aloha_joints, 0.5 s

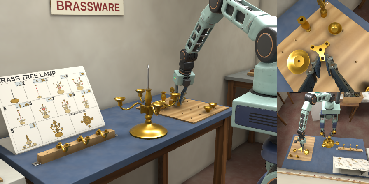R joints 37 61 5 76 -10 21 8, 610 -389 36, 31 -21 -93, -56 -83 0, 16. Torso joints 401. Base. Camera -206 958 460, 61 -76 -23, -78 -63 -1
[0.643, 1.070, 0.083, 1.330, -0.178, 0.367, 0.132, 0.11, 0.401, 0.000, 0.000, 0.000]

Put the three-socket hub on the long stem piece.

[0.841, 0.916, 0.346, 1.505, -0.267, 0.409, -0.250, 0.05, 0.401, 0.000, 0.000, 0.000]
